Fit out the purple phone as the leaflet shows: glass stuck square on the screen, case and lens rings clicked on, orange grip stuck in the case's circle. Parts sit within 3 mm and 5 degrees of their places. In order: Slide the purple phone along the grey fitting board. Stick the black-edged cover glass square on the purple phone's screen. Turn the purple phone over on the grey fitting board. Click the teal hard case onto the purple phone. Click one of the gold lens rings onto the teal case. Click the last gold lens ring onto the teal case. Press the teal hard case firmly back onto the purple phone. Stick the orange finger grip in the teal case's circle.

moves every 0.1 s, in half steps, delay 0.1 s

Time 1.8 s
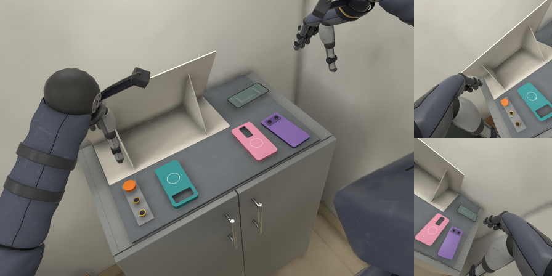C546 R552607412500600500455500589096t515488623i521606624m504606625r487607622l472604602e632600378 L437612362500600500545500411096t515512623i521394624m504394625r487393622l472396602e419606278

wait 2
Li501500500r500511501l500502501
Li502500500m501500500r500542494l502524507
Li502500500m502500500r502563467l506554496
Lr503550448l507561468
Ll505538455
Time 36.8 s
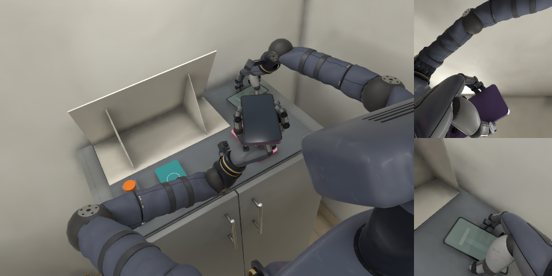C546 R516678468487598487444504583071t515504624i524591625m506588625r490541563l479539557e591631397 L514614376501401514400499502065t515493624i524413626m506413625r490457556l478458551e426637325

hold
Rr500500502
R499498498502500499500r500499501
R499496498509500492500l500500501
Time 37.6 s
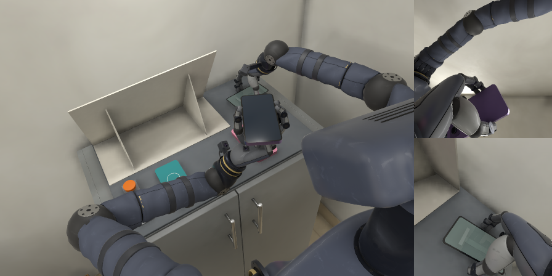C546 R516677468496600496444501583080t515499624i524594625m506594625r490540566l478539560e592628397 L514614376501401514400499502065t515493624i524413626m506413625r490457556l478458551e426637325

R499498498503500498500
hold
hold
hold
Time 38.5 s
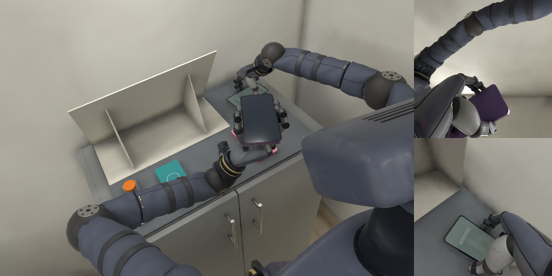C546 R516677468500600500444500583071t515504624i524589625m506590625r490540566l478539560e592628397 L514614376501401514400499502065t515493624i524413626m506413625r490457556l478458551e426637325

Rt500503500i500499500m500499500
Rr500500499l501500498
Rr500501498
Rt500502500i500498500m500498500
Rl500500499
Rr500500499
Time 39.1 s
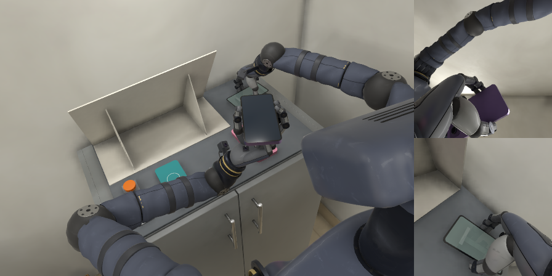C546 R516677468500600500444500583066t515506624i524587625m506587626r490541564l479539558e592628397 L514614376501401514400499502065t515493624i524413626m506413625r490457556l478458551e426637325

Rt500503500
R502494499 L500498500502500499500
R502486499
R500478500 L500498500503500501500
R500470500 L500498500504500499500
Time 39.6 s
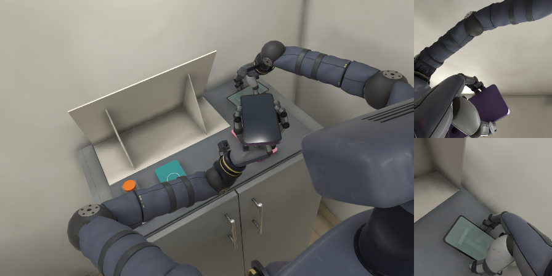C546 R516675468500600500444500583066t515506624i524587625m506587626r490541563l479539557e592627397 L514614376501401512400500502065t515493624i524413626m506413625r490457556l478458551e426638325

R499460498 L500496500504500499500
R499452498
R501432494500498500500 L500498500502500499500
R501410487500494500500
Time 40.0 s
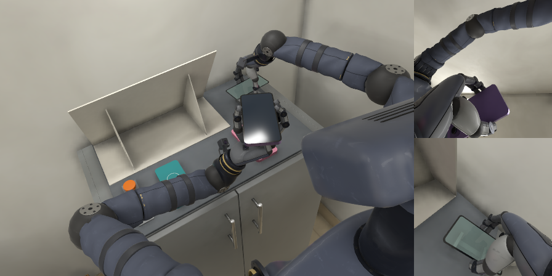C546 R516666468500600500444500583066t515506624i524587625m506587626r490541563l479539557e592623397 L514613376500400510400500502065t515493624i524413626m506413625r490457556l478458551e427637326

R501404476500490500500 L502498499
R498406465500486500500
R499412455500486500500
R499416448498486501500
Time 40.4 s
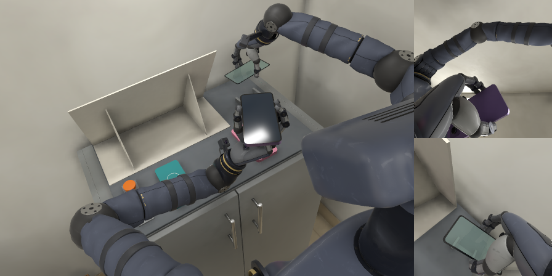C546 R516645462500600501437499578066t515506624i524587625m506587626r490541563l479539557e594614397 L514613376500400509400500502065t515493624i524413626m506413625r490457556l478458551e427638326

R499420441498484501500
R500426435499482498500
R498430429499482498500
R498434425498482501500
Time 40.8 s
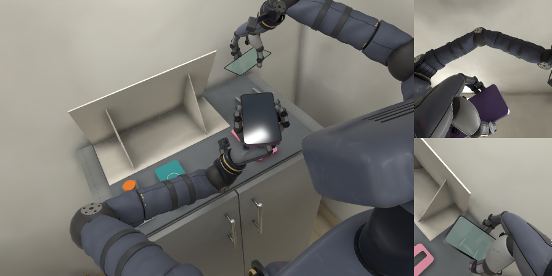C546 R516628449500600501428500569066t515506624i524587625m506587626r490541563l479539557e599606396 L514613376500400509400500502065t515493624i524413626m506413625r490457556l478458551e427638326

R498438422498480501500
R500442421500480500500
R498446417499480498500
R497448416497478499500
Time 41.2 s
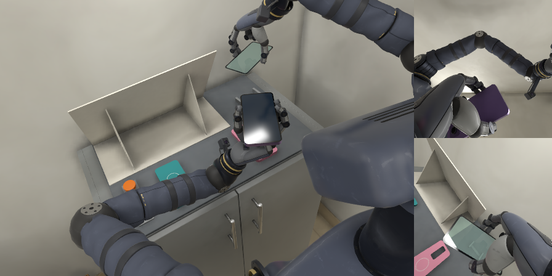C546 R515615431500600501418499558066t515506624i524587625m506587626r490541563l479539557e604601394 L514613376500400509400500502065t515493624i524413626m506413625r490457556l478458551e427638326

R497452413498478501500
R498456410500478500500
R499460409499478498500
R498464407497476499500e500476493
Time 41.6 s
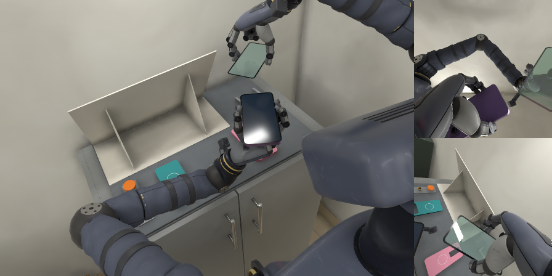C546 R515604412500600501410499543066t515506624i524587625m506587626r490541563l479539557e606596393 L514613376500400509400500502065t515493624i524413626m506413625r490457556l478458551e427638326

R496468407498476501500e500478493
R497472406500476500500e498482494
R498478403499476498500e494484494
R497486401497474499500
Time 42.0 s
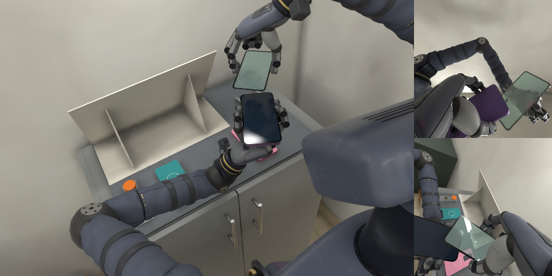C546 R515598391500600501403500526066t515506624i524587625m506587626r490541563l479539557e606592391 L514613376500400509400500502065t515493624i524413626m506413625r490457556l478458551e427638326

R498500403498474501500
R498514410498474501500
R498528436499480498500
R498536465499486498500
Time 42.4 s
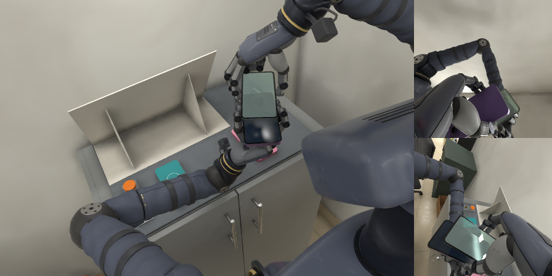C546 R514599371500600501400500507066t515506624i524587625m506587626r490541563l479539557e604591391 L514613376500400509400500502065t515493624i524413626m506413625r490457556l478458551e427638326

R500524486498492501500
R501508497
hold
hold
